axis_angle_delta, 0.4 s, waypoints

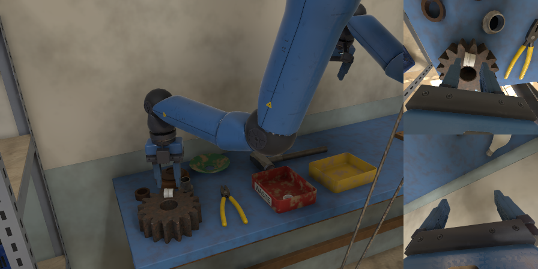R 615 -216 271, 42 0 -91, 24 96 11, 94. L 458 413 101, -1 0 -100, -37 -93 0, 41. Base. Camera -358 586 595, 87 -30 -40, -35 -93 -7

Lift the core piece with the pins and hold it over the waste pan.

right position: 0.0 0.1 0.0
left position: 0.2 0.2 -2.1; rotation: 0.04 0.01 -1.00 0.5
base: 0.0 0.0 0.0
